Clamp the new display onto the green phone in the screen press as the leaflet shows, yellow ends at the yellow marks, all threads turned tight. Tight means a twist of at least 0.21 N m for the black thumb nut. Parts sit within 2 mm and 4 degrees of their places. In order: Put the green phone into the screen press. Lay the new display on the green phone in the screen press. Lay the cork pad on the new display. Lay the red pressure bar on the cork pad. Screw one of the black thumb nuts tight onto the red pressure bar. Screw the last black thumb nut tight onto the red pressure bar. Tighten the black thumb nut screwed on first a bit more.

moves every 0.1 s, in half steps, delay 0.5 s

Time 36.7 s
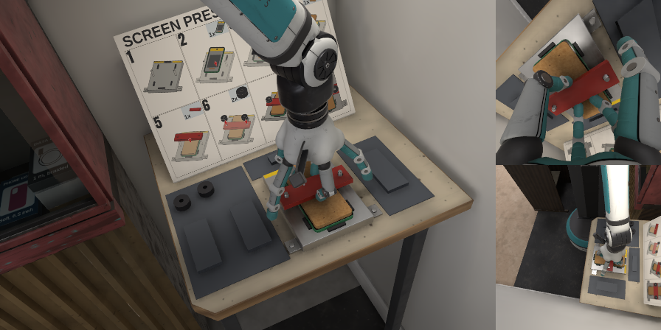C546 R503634367500600500465500594040t500471646i589471645m516523646r484523647l411471645e454493323

Rt500498500i502499499m502501500r498502500l498500499
Rr498502500
Rm501501500
hold
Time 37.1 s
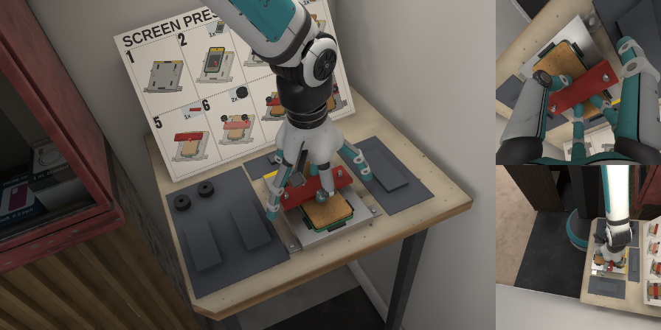C546 R503634367500600500465500594045t500469647i590471645m517525646r483525647l411471645e454493323

hold
R499482498
R499464498
R499450498i509497495l491497496
R500452497i512496493l485495492
R500468497i513496492m501501500l487496492
Ri511496492l490496492
Ri509497493l496498496
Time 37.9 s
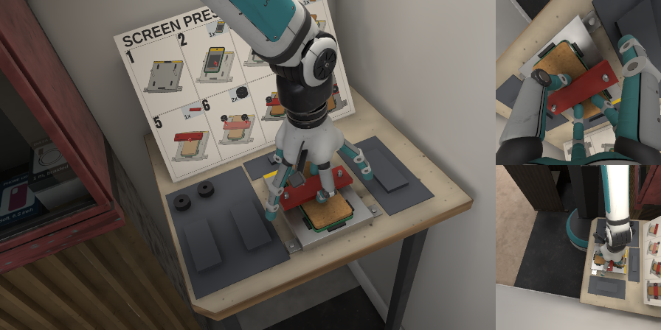C546 R503632367500600500465500594048t500468647i591471644m518526646r481526647l410471644e453491323

Ri507498494l494498495
R497498497r499501500l490497491
Rt500492503i499500501m505506503r495507503l495499496
Rt500473505i490503508m516521505r484522505l506502504
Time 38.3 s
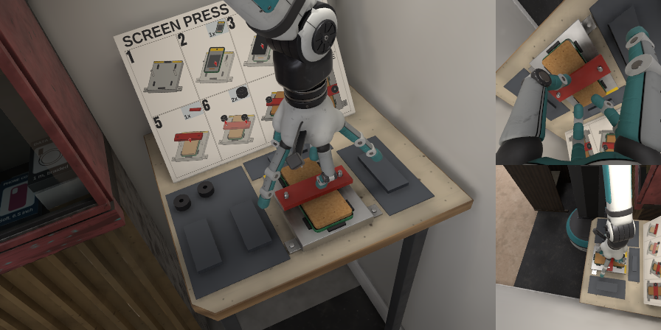C546 R503625367500600500465500594048t500467647i603467637m519526646r481526647l396466637e452486321

Rt500455503i480506514m525534503r475534503l518506512
Rt500455497i478507513m528539497r473536497l522507512
Ri483505509r480527495l516505508
Rt500484495i491503504
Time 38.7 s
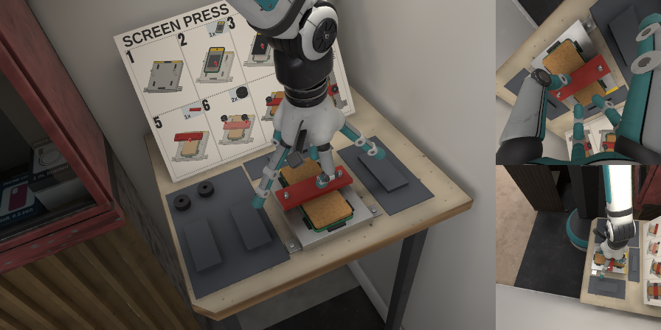C546 R503625367500600500465500594050t500467647i611464630m519527647r481527647l391464633e452486321

hold
Rt500496499
Rt500499500
Rt500506501i498501501m499499500r501499500l503501501
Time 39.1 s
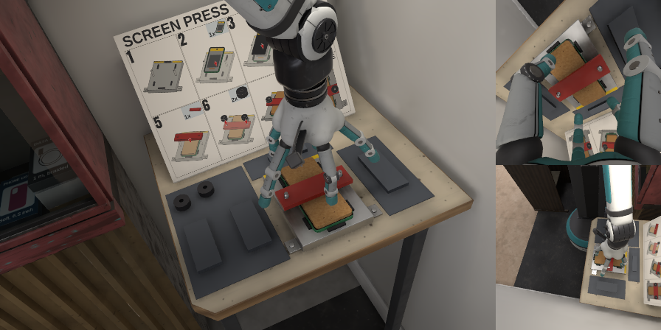C546 R503625367500600500465500594142t500419650i591470644m546564650r455562650l409470644e452487321

R493498498500498500500t500510501i494502501m497496500r503496500l506502501
R487498500t500512500i491503500m495493500r505494500l509503501
R483498501500496500500t500510500i490503500m494492500r506493500l510503500
R478498502500494500500t500507499i491503499m494492499r506492499l510503499
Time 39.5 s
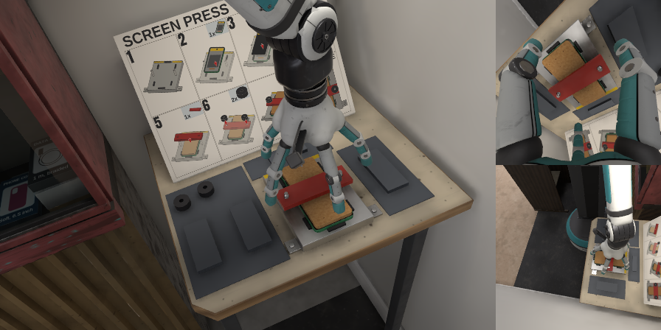C546 R503625367500600500465500594158t500408646i586472646m552572647r447572647l414472646e452487321

R476498502500494500500t500505499i491503499m494492499r506492499l510503499
R473498501500494500500t500504500i490503500m494492500r506492500l510503500
R470498504500492500500t500505500i490503500m494492500r506492500l510503500
R465500505500488500500t500507500i489504500m494491500r506491500l510504500
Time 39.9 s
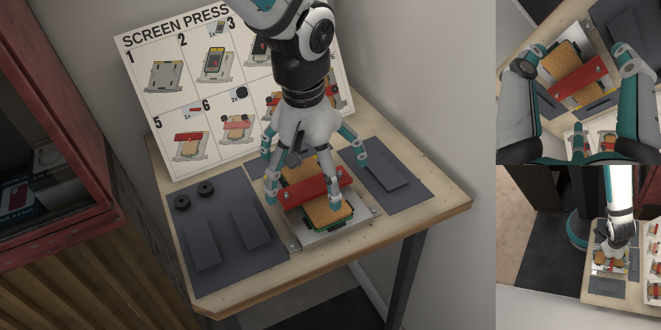C546 R502625367500600500464500593147t500420647i578475647m548566647r452567647l422474647e451486321

R463500505502488499500t500508500i489504500m493491500r506491500l511504500
R460498504500486500500t500508500i489504500m493490500r506491500l511504500
R458498506500486500500t500508500i489504500m493490500r507491500l511503500
R458500506500484500500t500508500i489504500m493490500r507490500l511503500
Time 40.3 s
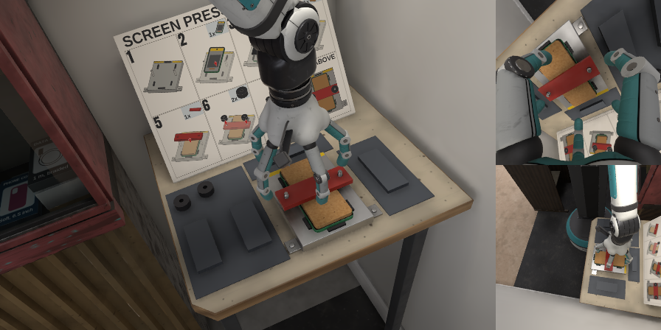C546 R497625368500600500460500592125t500427647i566478647m541556647r459557647l434478647e448484323

R460500504501484502500t500508500i489503500m493491500r507490500l511504500
R458498506501484502500t500509500i489503500m493491500r507490500l511504500
R458498506500484500500t500510500i489503500m493490500r507490500l511504500
R458500506500484500500t500510500i488504500m493490500r507491500l511504500
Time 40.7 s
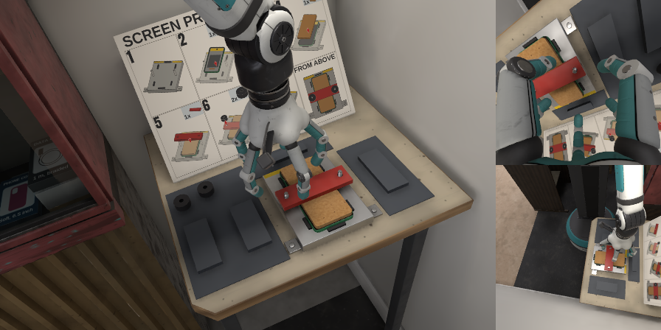C546 R488625370501600500450501586098t500438647i552483647m532544647r467545647l449483647e444482324

R458500506500484500500t500511500i490503500m494492500r507491500l510503500
R458498506500484500500t500511500i495502500m497496500r503495500l505501500
R458498506500484500500t500511500i497501500m498497500r503496500l504501500
R458500506500484500500t500508500m500499500r501499500l501500500
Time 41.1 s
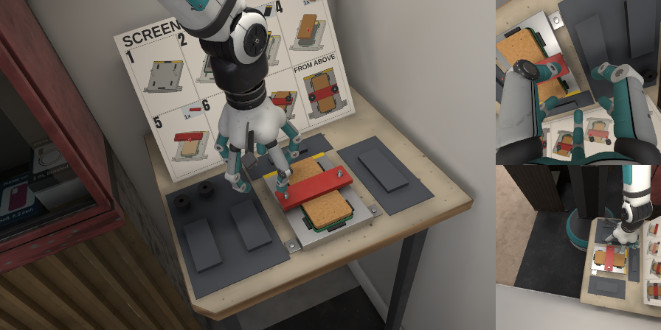C546 R480625371500600500441500581075t500448647i540487647m525534647r475535647l460487647e440480326

R460500504501484502500t500502499i493502498m496494498r504494498l507502498
R460502504501484502500t500501500i499500500m500499500r500499500l501500500
R463502505500486500500t500503500
R463504505500488500500t500504499i498501499m498498499r502498499l502501499
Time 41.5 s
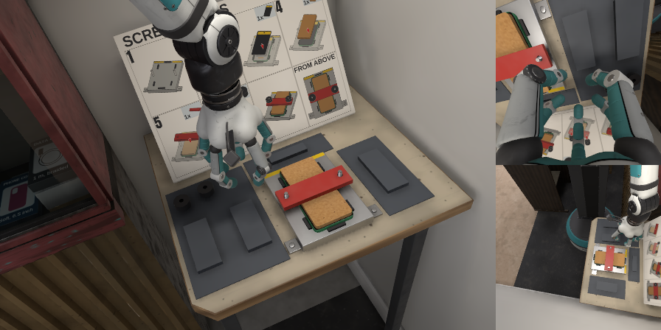C546 R471626373500600500432501573052t500461647i530490647m518526647r481526647l470490647e436478328

R467506504500490500500t500501500i501500500m500501500r499501500l499500500
R471510503500490500500r500501500
R476512502500492500500t500501501r499502501
R478514502500494500500
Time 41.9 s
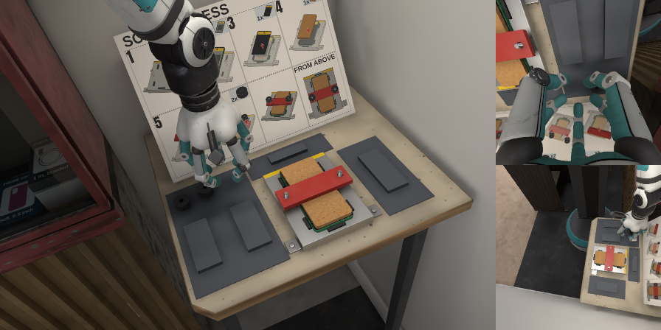C546 R462627375500600500423500563044t500467646i527491646m517523646r483523647l473491646e432477330

R484516500501494502500
R489516499
R493514498500498500500
R496512498
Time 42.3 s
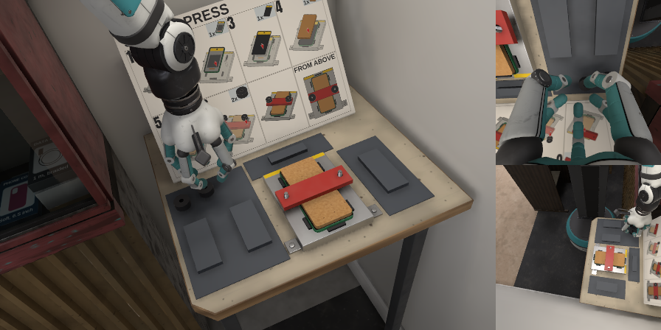C546 R456628376500600500419501558043t500469646i527491646m517523646r483523646l473491646e430478332

R499510498
R499508498
R500504497
hold
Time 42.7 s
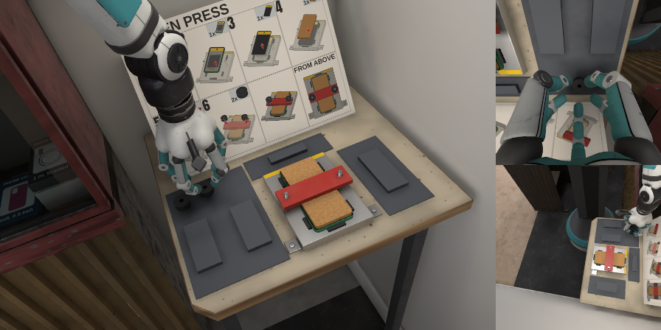C546 R453632376500600500417500556043t500470647i528491646m517524646r483524647l472491646e429480334

hold
hold
R496512501
R495524504
